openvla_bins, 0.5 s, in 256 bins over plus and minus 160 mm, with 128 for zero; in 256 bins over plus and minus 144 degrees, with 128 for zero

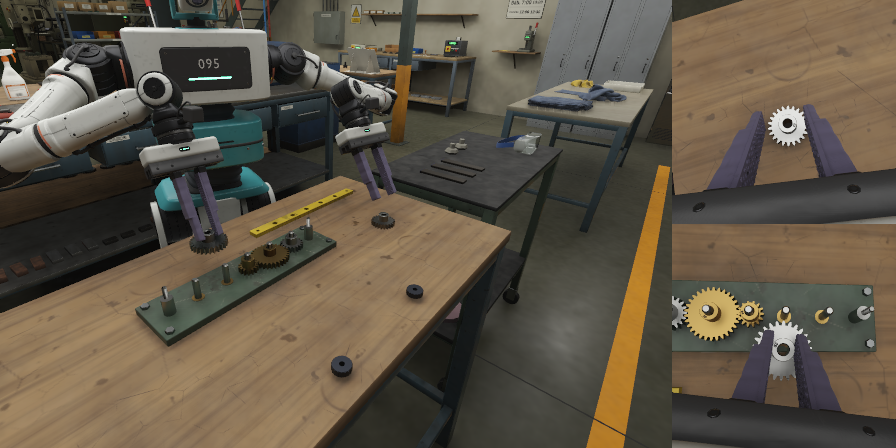R -238 14 684, 28 95 13, -75 30 -59, 23. L 116 -78 905, 35 94 1, -77 29 -57, 44. Base. Camera 443, 2 -88 -48

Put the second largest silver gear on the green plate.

155 146 104 128 127 127 1 128 128 128 128 128 128 88 128 128 128
